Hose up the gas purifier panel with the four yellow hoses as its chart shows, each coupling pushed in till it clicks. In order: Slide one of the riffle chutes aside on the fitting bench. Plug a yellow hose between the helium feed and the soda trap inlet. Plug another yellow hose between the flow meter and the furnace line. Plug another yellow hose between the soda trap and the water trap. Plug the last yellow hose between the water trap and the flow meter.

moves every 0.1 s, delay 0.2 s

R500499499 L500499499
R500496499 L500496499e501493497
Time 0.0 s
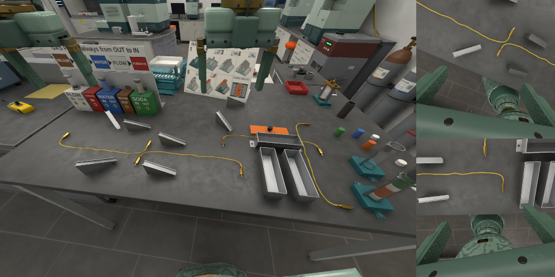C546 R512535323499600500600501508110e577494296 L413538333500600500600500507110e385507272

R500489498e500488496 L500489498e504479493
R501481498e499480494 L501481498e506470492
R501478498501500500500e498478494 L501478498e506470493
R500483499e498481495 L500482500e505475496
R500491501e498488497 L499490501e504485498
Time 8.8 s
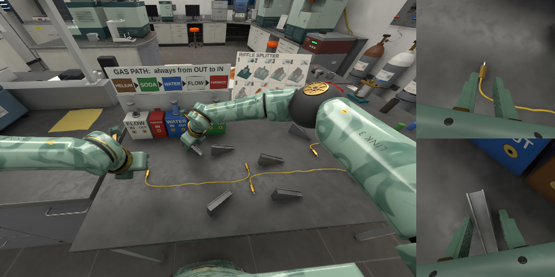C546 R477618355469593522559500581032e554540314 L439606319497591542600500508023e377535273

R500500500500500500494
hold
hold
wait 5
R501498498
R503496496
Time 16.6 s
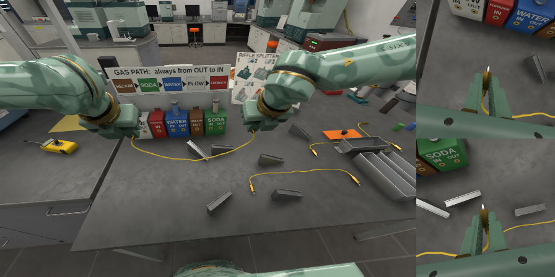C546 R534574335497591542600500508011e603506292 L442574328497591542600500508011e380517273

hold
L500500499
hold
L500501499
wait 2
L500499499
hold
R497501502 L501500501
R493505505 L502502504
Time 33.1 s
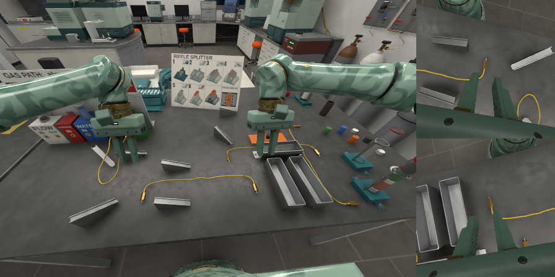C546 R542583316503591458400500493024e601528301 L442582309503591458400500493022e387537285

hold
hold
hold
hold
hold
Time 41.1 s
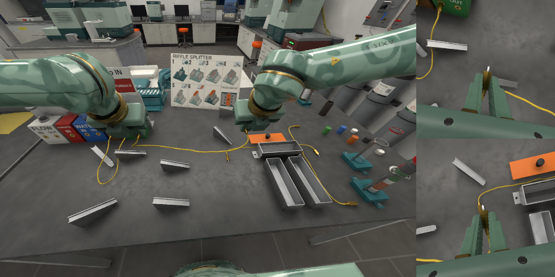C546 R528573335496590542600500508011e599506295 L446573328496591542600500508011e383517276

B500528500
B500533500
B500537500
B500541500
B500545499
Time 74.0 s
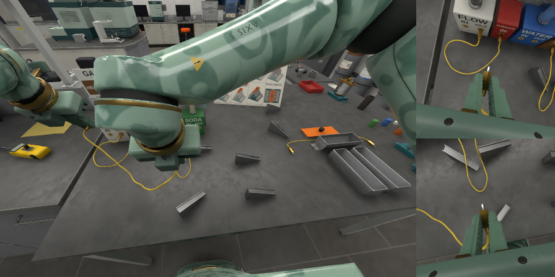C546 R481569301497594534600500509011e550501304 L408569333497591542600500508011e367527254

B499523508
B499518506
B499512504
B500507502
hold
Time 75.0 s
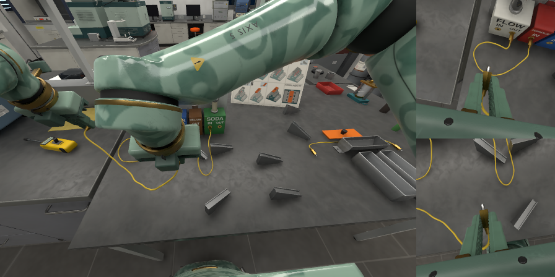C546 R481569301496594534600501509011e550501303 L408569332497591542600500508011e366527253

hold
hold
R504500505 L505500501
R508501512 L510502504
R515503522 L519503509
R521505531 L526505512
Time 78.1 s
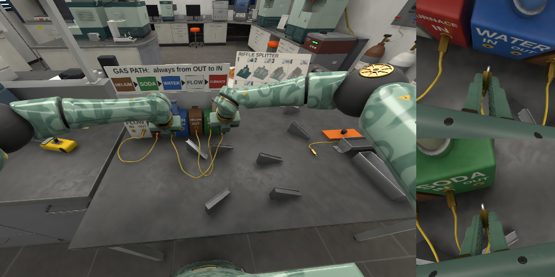C546 R514606366498594534600500507011e573531312 L458607363496591542600500508011e405540297

R499500504 L496503512
R499500505 L496505511
R499500505 L498505508
R499500505 L498505505
R499499504 L499502504
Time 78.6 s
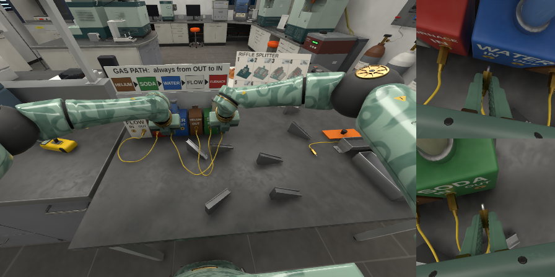C546 R514607368498594534600500507011e572532312 L456609367497591542600500507011e406542297

R499499503 L500500504
L500500506
L499500508
L500499510501501500500
L500500513
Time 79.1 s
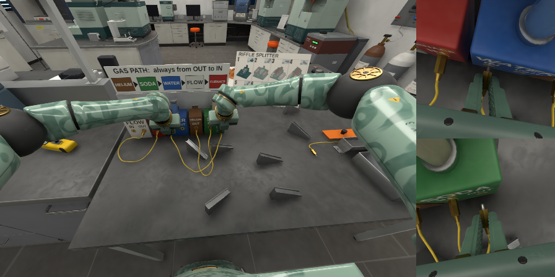C546 R513607370498594534600500507011e571533313 L455611371497591542600500507011e408543298

L499500515503500500500
L499500516
L499500514
L499500514504500500500
hold
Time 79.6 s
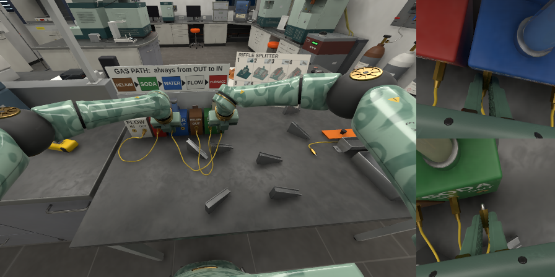C545 R513607371498594534600500507011e571533314 L455611374497591541600500507011e411545300

hold
hold
hold
R501503504
R501503505
R501504506
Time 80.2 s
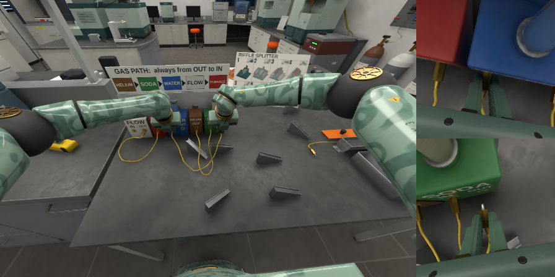C545 R513607371498594534600500507011e571533314 L455611374497591541600500507011e411545300

hold
R500503504
hold
R500502503
hold
L500499510503500499500
L500499506502500499500
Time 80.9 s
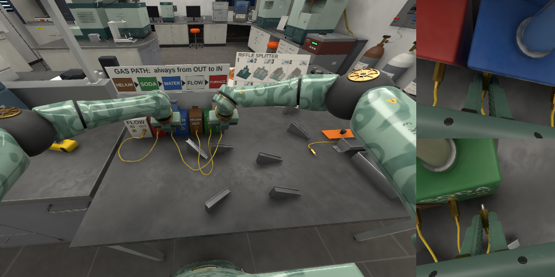C545 R513607372498594534600500507011e571533314 L455611374497591541600500507011e411545300

L501499502501500500500
L501499499500501500500
hold
L501499499
hold
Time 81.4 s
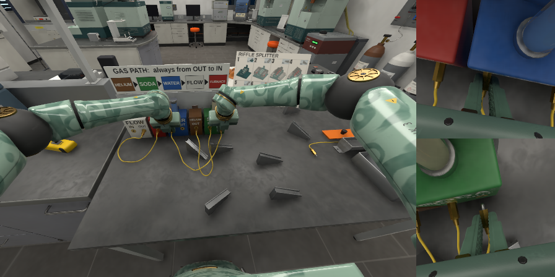C546 R513608371498594534600500507011e571533313 L455611373497591541600500506011e410544298

hold
L501499499500500500508
R500500500500501500500 L501499499500500500511
R500502500 L500499500
R500503500 L499499500
R500503502 L500494498
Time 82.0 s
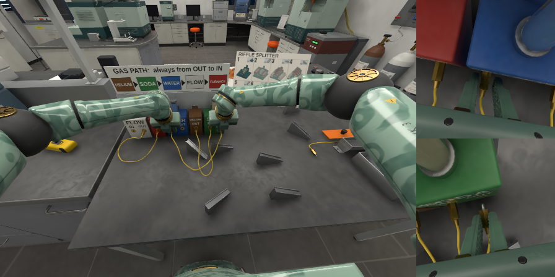C546 R513608371498594534600500506011e570533313 L455611373497591541600500506022e410544299

R500503503 L500486495
R500501503 L499477489
R500499504 L498470484
R500499507 L496467478e483475491
R500500509 L494466473
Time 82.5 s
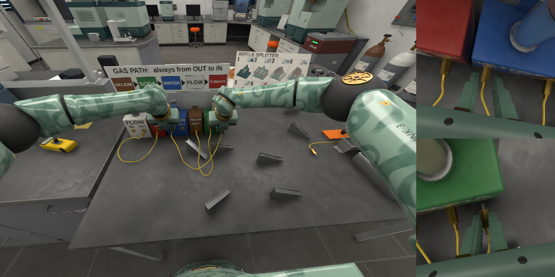C546 R513610373498594534600500506011e569535313 L455603370498591541600500506022e407541297

R499499510 L493467470
R499499513502500500500 L493470472
R499500515 L495478480
R499500517504499500500 L497487488
L498495496
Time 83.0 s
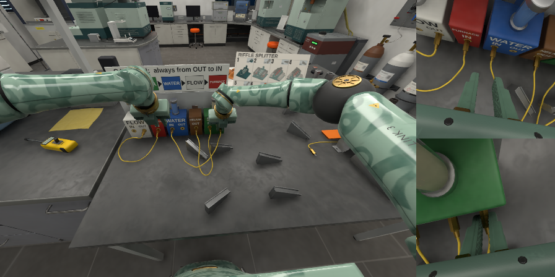C545 R513610377498595532600500506011e566536315 L452586356498591542600499506022e397528292

L499500500
R499500513504500501500
hold
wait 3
L499502504
L498503506
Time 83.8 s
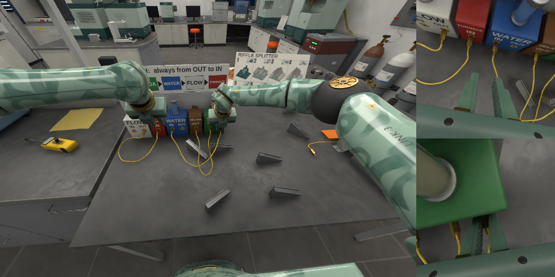C545 R513610378499595533600500506011e565537315 L451583353498591541600500506022e394526290

L498503506
L499503505
hold
hold
R499500512
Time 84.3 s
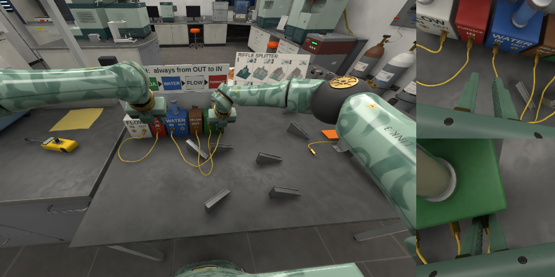C545 R513610378499595532600500506011e565537315 L451584354498591541600500506022e395526291

R499499510503500501500
R499499506502500501500
R499499501
R499499499501500500500
R499499498
R499499497
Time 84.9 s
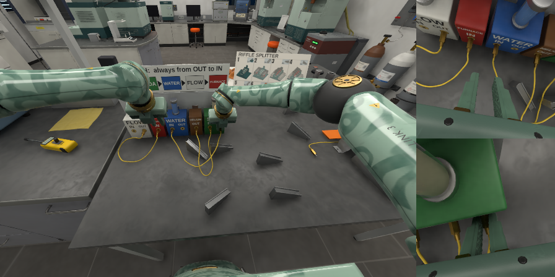C546 R513610377498594533600500505011e566536314 L451584354498591541600500506022e395526290

hold
hold
R499499498500500500508
R499499498499500500511
hold
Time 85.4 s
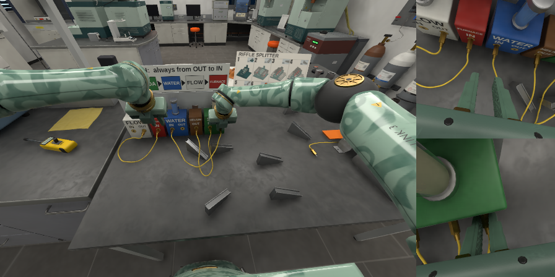C546 R513610376499594534600500506011e567536313 L451584354498591541600500506022e395526289

R500498500
R501493499
R501487495501501500500 L500499499500501500500
R503480491501504500500 L501499498500504500500
R506476489500509500500 L501499497500509500500
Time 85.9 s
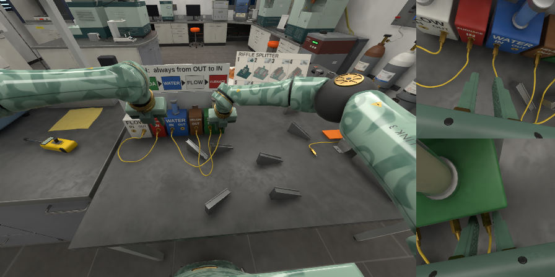C546 R513608376499594533600500506022e567535313 L451584354498591541600500506022e395526289

R511480487499519500500 L502499494500519500500
R515486485499529500500 L503499492499529500500
R519489484500535500500 L504499490499535500500
R521491483500538500500e502494499 L505500488499538500500
R521492482500539500500 L505500487499540501500
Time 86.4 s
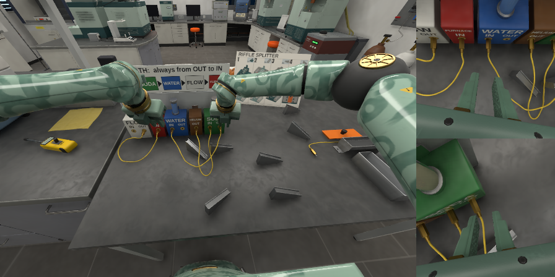C546 R518598370508594532597500477022e570526312 L452584352509591539597500478022e390529287

R521492482500539500500 L505499487499540501500
R521492482500540500500 L504499487499540501500
R520493481500540500500 L503499486500540501500
R519492481500539500500 L503500486500540501500
R519492481499539500500 L502500486500540502500
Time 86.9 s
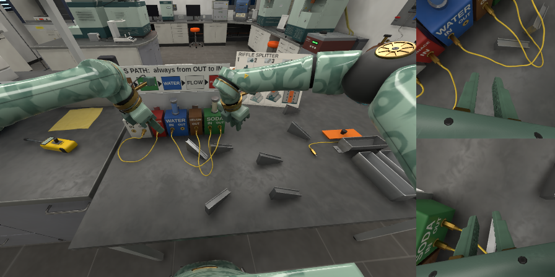C546 R529594360527595518556500417022e572523311 L455584345532592521556499417022e386536284

R519492481499539500500 L502499486500540502500
R518492481500539500500 L501499486500539501500
R517492481501539500500 L501499486501539501500
R517492481500539500500 L500500486501540502500
R517492481500539500500 L499500486501540502500
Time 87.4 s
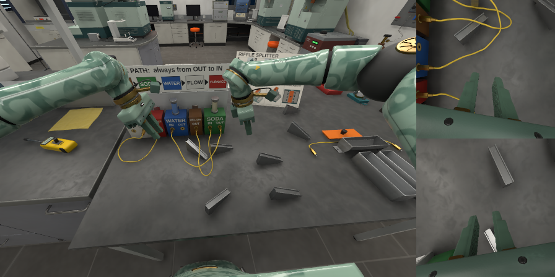C546 R539590350531595494484499401022e578521310 L455584337536593494484500401022e389540287

R516493481500539500500 L499499487501539501500
R516493481500539500500 L499499487502539501500
R515492482501539500500 L498500488502539501500
R514493483501538500500 L498500489501537501500
R513494485500535499500 L499499490501534501500
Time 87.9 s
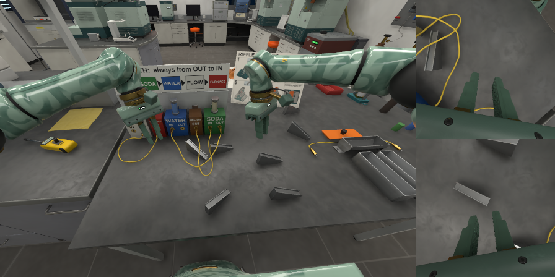C546 R548586340519595475421499439022e591523305 L455584330520594474420501440022e396540292

R510495489499526499500 L499499493501526501500
R506496493500516500500 L499499495501516500500
R503498497500507500500 L499500498500508500500
R500499499500502500500 L499500499500502500500
hold
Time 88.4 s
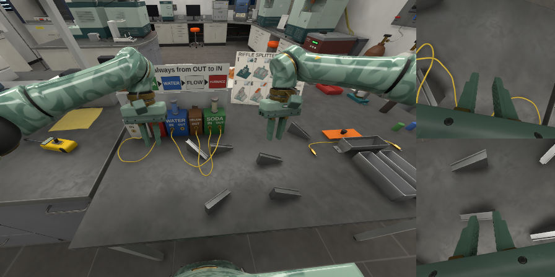C546 R554583333503595469401500490022e603526299 L454583326503595469400500492022e400540294

R500500499
hold
hold
R500499499 L501499499
R500498497 L501498497
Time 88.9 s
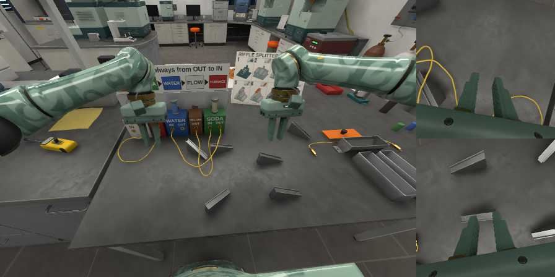C546 R555583333502595469400500492022e604526299 L454583326502595469400500493022e401540294

R500498496 L501498496
R500498497 L500498497
hold
hold
hold
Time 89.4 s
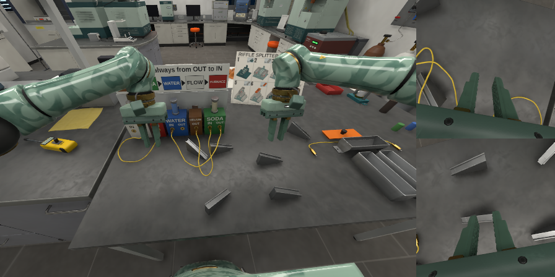C546 R555582332503595469400500492022e605526298 L454583325502595469400500493022e400540294

B500499500
B500495500
B500490500
B500485500
B500480500
B500475500
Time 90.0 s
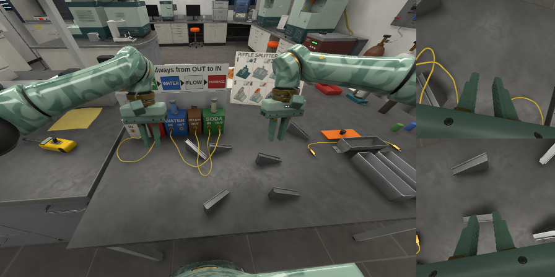C546 R555582332503595469400500492022e605526298 L455583325503595469400501493022e401540294

B500470500
B500466500
B500463500
B500459500
B500455501
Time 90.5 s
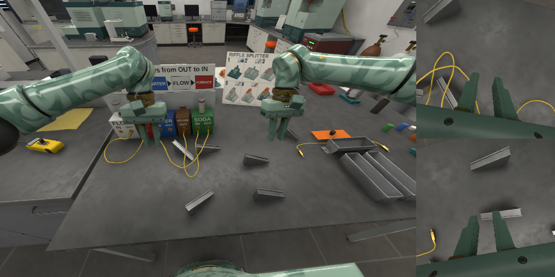C546 R555582332503595469400500492022e605526298 L455583325503595469400501493022e400540294

B500451501
B500448500
B500446500
B500444500
B500442500
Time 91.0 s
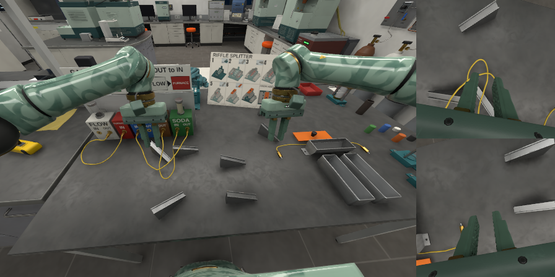C546 R555582332503595469400500492022e605526298 L455583325503595469400501493022e400540294

B500441500
B500440500
B500439500
B500438501
B501438501
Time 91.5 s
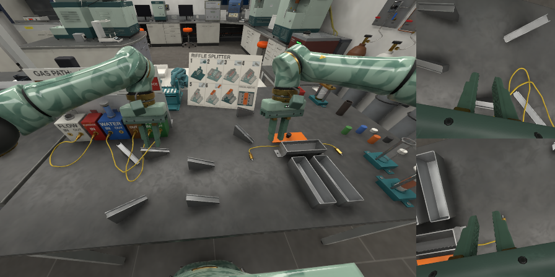C546 R555582332503595469400500492022e605526298 L454583325503595469400500493022e400540294

B501439500
B500440500
B500442500
B500444500
B500446500
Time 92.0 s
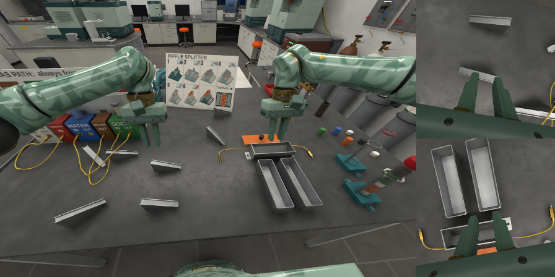C546 R555582331503595469400500492022e605526298 L454583325502595469400500493022e400540294

B500448500
B500451500
B500454500
B500458500
B500462500
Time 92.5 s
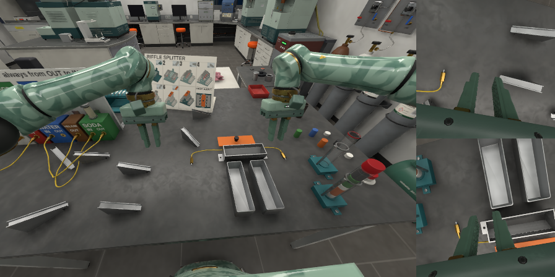C546 R555582332502595469400500492022e604526298 L454583325502595469400500493022e400540294

B500466501
B500470501
B500474500
B500479500
B500484500
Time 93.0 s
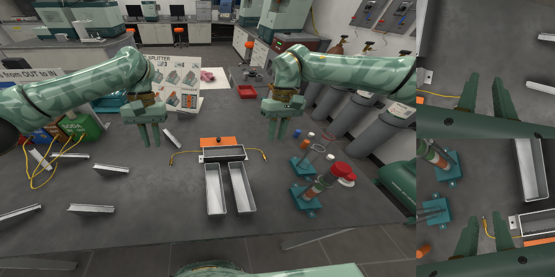C546 R555582332502595469400500492022e604526298 L454583325502595469400500493022e400540294

L499500499 B500489500
B500494500
hold
hold
R498506502 L498506503
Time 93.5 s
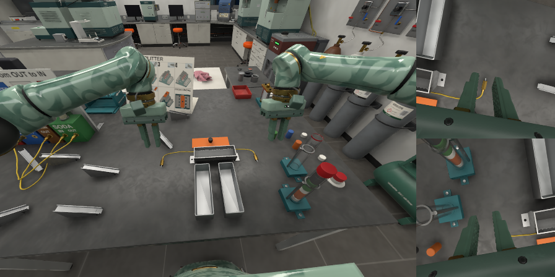C546 R555582332502595469400500492022e604526298 L454583325502595469400500493022e400540294

R498514506 L498514507
R497526512500499500500 L496525513
R495535517 L494534517500501500500
R494539518500498500500 L493538519
R495538517 L493536519
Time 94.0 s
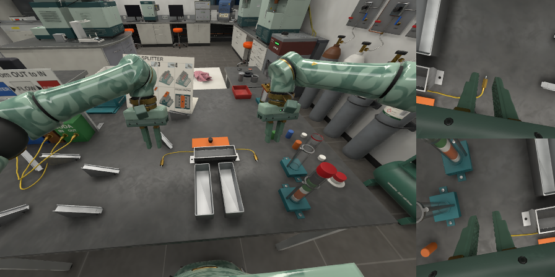C546 R554589335503595469400500491022e602529300 L453589328502595469400500493022e401544295

R496529513501499500500 L495528514
R497518508 L497518509
R498508504 L499508504
hold
L500500499
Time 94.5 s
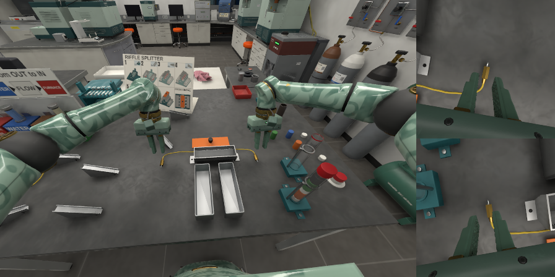C546 R551606343504595469401500489022e594538306 L450606336502595468400500494022e407556295

hold
R500500499 L499501499
R499503499501501500500 L499505499
R499507498501503500500 L499509498
R499513497500504500500 L499515497
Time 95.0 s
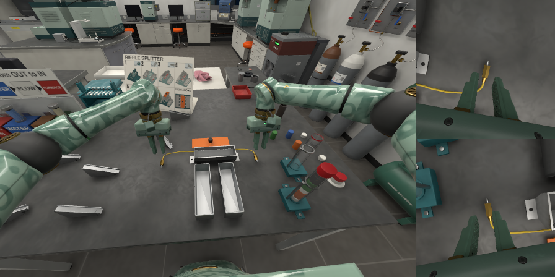C546 R551607343503595469401500489022e594539306 L450607337502595469400500494022e407557295

R498518497500504500500 L498520496
R499520497 L498523497
R500521497 L500522497
R500518498 L501517497
R500512498 L500512498
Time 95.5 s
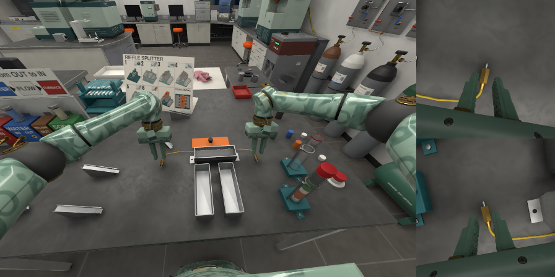C546 R550615342502595469400500495022e594544306 L449616336502595469400500494022e407563294

R500506498 L500507499
hold
hold
hold
hold
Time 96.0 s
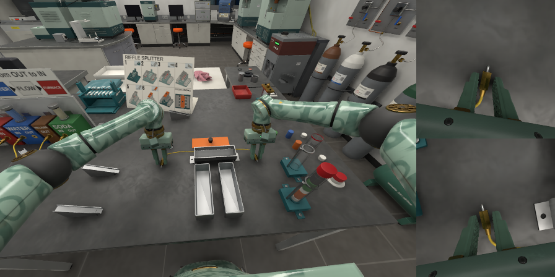C546 R550621341502595470400500495022e594547305 L449622335502595469400500495022e408567293

R500499500500500500478 L500499500500500500478
hold
L500499499
hold
L500498500
R499493500 L500493500
R499484501 L501485501
